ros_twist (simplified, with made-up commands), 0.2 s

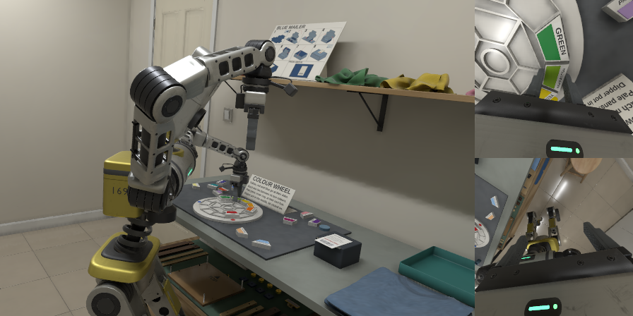R 283 -189 451, 0 0 -100, 0 -100 0, 110. L 260 624 43, 0 0 -100, 32 95 0, 37. Base. Camera 268 -1121 598, -1 98 -20, 100 3 9

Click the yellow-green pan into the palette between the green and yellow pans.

right_twist: {linear: {x: 0.000, y: 0.000, z: 0.000}, angular: {x: 0.00, y: 0.00, z: 0.00}}
right_gripper: {position: 0.110}
left_twist: {linear: {x: 0.000, y: 0.000, z: 0.000}, angular: {x: 0.00, y: 0.00, z: 0.00}}
left_gripper: {position: 0.052}
cmd_vel: {linear: {x: 0.000, y: 0.000}, angular: {z: 0.00}}
